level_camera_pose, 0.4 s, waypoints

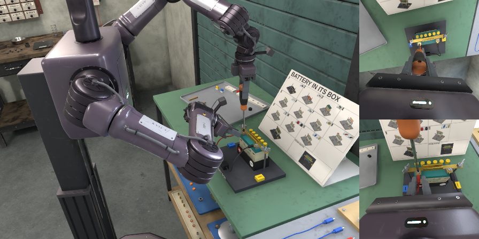R 162 678 975, 74 62 26, 33 0 -94, 13. L 189 517 988, -1 100 0, 7 0 -100, 31. Base. Camera 814, -4 52 85, 100 8 0
R541670494574562526533500406013 L547629497499600500507500400031 B500500500

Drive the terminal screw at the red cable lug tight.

L548631498500600500429500429022
